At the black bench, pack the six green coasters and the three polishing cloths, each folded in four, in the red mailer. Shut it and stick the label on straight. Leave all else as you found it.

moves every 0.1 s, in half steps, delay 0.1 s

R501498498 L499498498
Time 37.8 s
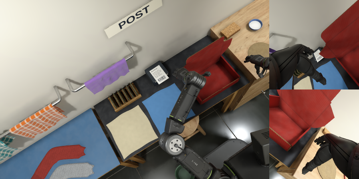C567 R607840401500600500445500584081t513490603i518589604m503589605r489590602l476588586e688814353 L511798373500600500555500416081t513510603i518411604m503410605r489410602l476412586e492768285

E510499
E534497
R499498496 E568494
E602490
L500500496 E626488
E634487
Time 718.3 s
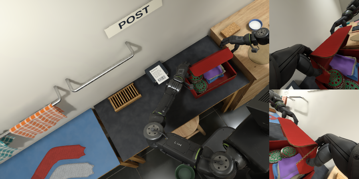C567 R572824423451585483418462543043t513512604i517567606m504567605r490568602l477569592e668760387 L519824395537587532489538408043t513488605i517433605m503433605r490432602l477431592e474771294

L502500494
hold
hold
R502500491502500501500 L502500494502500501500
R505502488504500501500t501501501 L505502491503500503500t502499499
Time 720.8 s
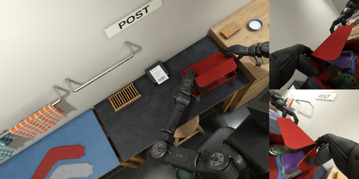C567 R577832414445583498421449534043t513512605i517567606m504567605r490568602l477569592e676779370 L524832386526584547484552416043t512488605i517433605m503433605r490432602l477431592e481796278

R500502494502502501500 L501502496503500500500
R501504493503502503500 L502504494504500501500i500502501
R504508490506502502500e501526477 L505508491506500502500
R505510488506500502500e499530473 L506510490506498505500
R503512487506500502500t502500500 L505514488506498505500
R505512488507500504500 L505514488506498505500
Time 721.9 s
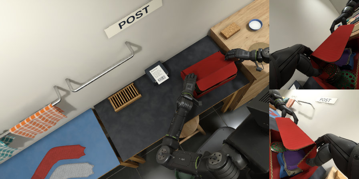C567 R579837412442581506424443531043t513511605i517567606m504567605r490568602l477569592e676789360 L525837383521581554482558420043t513488605i517433605m503433605r490432602l477431592e486804272

R504514490509500502500 L506516490508500507500
R504516490509500502500 L505516491509498505500i501502500
R504516490507502504500 L504516490507498504500
R504514490507502504500t501501500 L505516491507498504500
R502512491 L504514493t502497500
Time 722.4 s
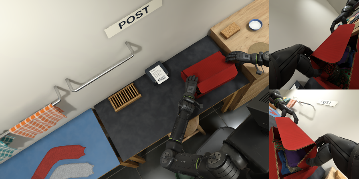C567 R579841410440579511425440528043t513511605i517567606m504567605r490568602l477569592e674794354 L526840382517579559480561423043t513489604i518433605m503433605r490432602l477431592e490808269

R501510493504500501500 L504510493505498504500t502497501
R500508494503500503500 L502508494
R501504496
R501500496502500501500 Li499503500
Lt503497500
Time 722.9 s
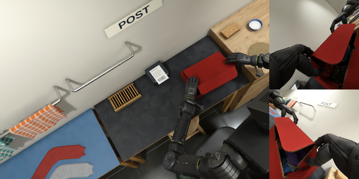C567 R580842409439578513426438526043t513511605i517567606m504567605r490568602l477569592e673798350 L527842381515578561480563425043t512488605i518433605m503433605r490432602l477431592e493811267

hold
L501500498
hold
hold
R502490501
R505480504m500501500l500501500
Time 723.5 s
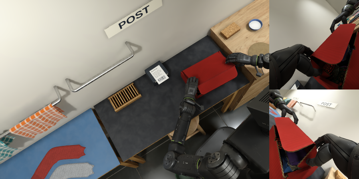C567 R580842409439578513426438526043t513511605i517567606m504567605r490568602l477569592e673798350 L527842381515578561480563425043t513488605i518433605m503433605r490432602l477431592e493811267

R509464511 Lt502498499
R515456513t500500499i500501500r500501500e520466517
R515452516t499499500
R514454515t499497500m500501500r500502500l500502500
R507464514495502496500i500501500
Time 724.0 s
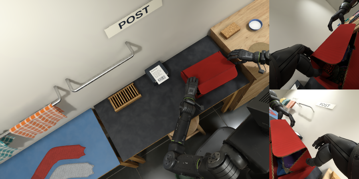C567 R582836412439578513426438526044t513512604i517568606m504568605r490568602l476570592e676793352 L527842381515578561480563425043t513488604i518433605m503433605r490432602l477431592e493811267

R498478511490502494500t500498500i500502500m500502500r500502500l501502500
R488490511481504486500m500502500
R480496511473506482500t500498500i500502500m500503500r500502500l500502500 Lt502498501
R470496511469508478500t500498500i500502500
R464496508469508478500t500497500i500502500m500502500r500502500l500502500 Li500503500
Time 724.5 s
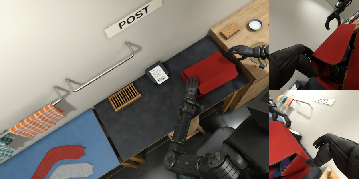C567 R581831415444583506423446533049t513509604i517570606m504570605r490571602l477573592e678782363 L527842381515578561480563425043t513488604i517433605m503433605r490432602l477431592e493811267

R462498507472506481500i500502500m500502500r500502500 Lt502497500
R461498506475504483500
R468498507478504483500t500498500i500502500m500502500r500502500l500501500
R475498505483504486500
R482498506486506488500
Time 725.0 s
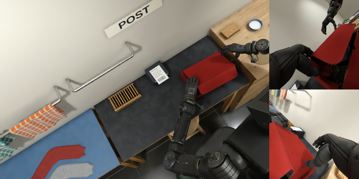C567 R573832416456589489418466546055t513506604i517573606m503573605r490573602l477575592e670764384 L527842381515578561480563425042t513488605i518433605m503433605r490432602l477431592e493811266

R486498504488504490500
R485498503487504491500
R483498504489504491500
R475500505485504490500t500498500i500502500m500501500r500502500l500502499
R462502507478506483500
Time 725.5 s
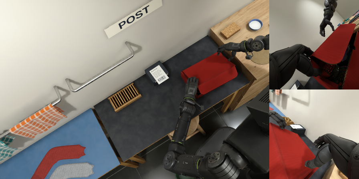C567 R570832417463591482418477552057t513505604i517574606m503574605r490574602l477575592e665760390 L527842381515578561480563425042t513488605i518433605m503433605r490432602l477431592e493811267

R454502508470508479500t500497500i500502500m500503500r500502500l500503499 Lt502498499
R450502509470508477500t500498500m500502500e449544525
R450502509470508477500i500502500m500502500r500502500
R451502508471508478500 Lt501498500
R451506505472508481500
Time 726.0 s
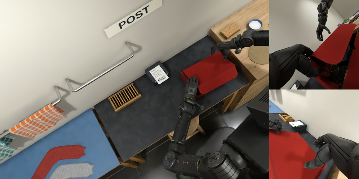C567 R561832419475590465419500558062t513502604i517577606m503577605r490577602l477578591e656769394 L527842381515578561480563425043t513488604i518433605m503433605r490432602l477431592e493811267

R451508505473506482500
R448512505473506482500
R445514505476506482500
R445518505476506482500
R446520504478506483500
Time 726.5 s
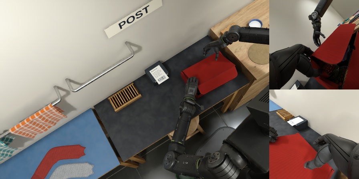C567 R550835420485583447423524559063t513502604i517577606m503577605r490578602l477578591e641777399 L527842381515578561480563425043t512488604i518433605m503433605r490432602l477431592e493811266

R448522502476506482500
R452524501476506482500
R456526499476506482500
R463528497478506483500 Lt502498501i501503499
R470530495479506484500
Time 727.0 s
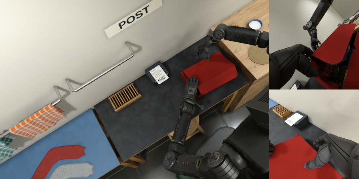C567 R539840421493573432430545556063t513502604i517577606m503577605r490578602l477578591e623783401 L527842381515578561480563425043t512488604i518433605m503433605r490432602l477431592e493811266

R478532492485504487500
R485534493491504492500 Lt502497500i500503500
R491536492
R495534493 Li499503500
R498528493
